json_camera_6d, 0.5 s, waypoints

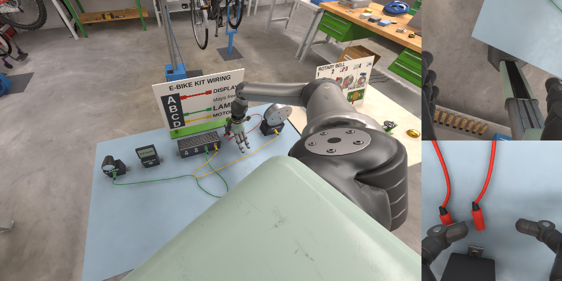R 126 -12 920, -1 60 80, 61 64 -47, 51, tips 0 -35 131, 23 97 134, 0 34 133, -23 101 131. L -400 121 213, 0 59 81, 78 -50 37, 126, tips 0 76 145, 23 -74 147, 0 -74 147, -23 -74 147. Base. Head -38 54. Camera 761, 0 -59 -81
{"right": {"position": [0.126, -0.012, 0.920], "rotation": [0.793, -0.482, 0.372, 0.609, 0.641, -0.467], "gripper": 0.051, "thumb": [0.000, -0.035, 0.131], "index": [0.023, 0.097, 0.134], "middle": [0.000, 0.034, 0.133], "ring": [-0.023, 0.101, 0.131]}, "left": {"position": [-0.400, 0.121, 0.213], "rotation": [-0.623, -0.633, 0.461, 0.782, -0.503, 0.367], "gripper": 0.126, "thumb": [0.000, 0.076, 0.145], "index": [0.023, -0.074, 0.147], "middle": [0.000, -0.074, 0.147], "ring": [-0.023, -0.074, 0.147]}, "base": [0.000, 0.000, 0.000], "head": [-0.671, 0.941]}

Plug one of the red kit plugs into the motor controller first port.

{"right": {"position": [0.130, -0.004, 0.938], "rotation": [0.750, -0.527, 0.400, 0.662, 0.608, -0.439], "gripper": 0.052, "thumb": [0.000, -0.035, 0.132], "index": [0.023, 0.102, 0.129], "middle": [0.000, 0.034, 0.133], "ring": [-0.023, 0.103, 0.129]}, "left": {"position": [-0.400, 0.121, 0.213], "rotation": [-0.623, -0.633, 0.460, 0.782, -0.503, 0.368], "gripper": 0.126, "thumb": [0.000, 0.076, 0.145], "index": [0.023, -0.074, 0.147], "middle": [0.000, -0.074, 0.147], "ring": [-0.023, -0.074, 0.147]}, "base": [0.000, 0.000, 0.000], "head": [-0.671, 0.941]}
